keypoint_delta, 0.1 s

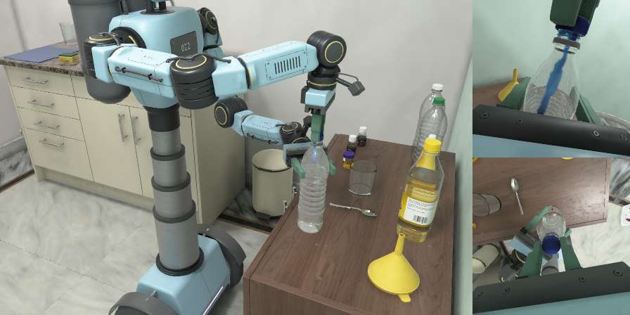R 192 418 902, -1 100 1, -41 0 -91, 31. L 195 516 883, 18 1 -98, -98 0 -18, 70. Camera 1505, -1 47 88, 100 2 0

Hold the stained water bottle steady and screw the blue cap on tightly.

R501501501514500483485500516 L501501500504500501495500500
